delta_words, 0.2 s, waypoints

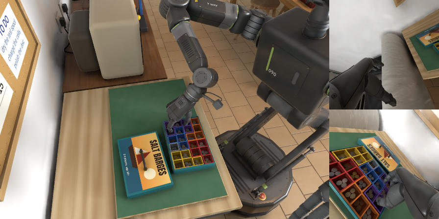R 49 723 538, -1 100 2, -87 0 -49, 31, tips 15 15 124, 15 78 125, 7 45 64, -10 42 57, -22 41 52. L 302 483 161, 0 100 0, 87 0 49, 96, tips 15 12 123, 21 -106 124, 4 -106 125, -13 -107 122, -28 -104 102. Base. Camera 765, 0 76 65, 100 0 0

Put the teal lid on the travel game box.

R right 0 open 3t500498500i500503500m500500506r500498507l500499504 L right 0 B500500500
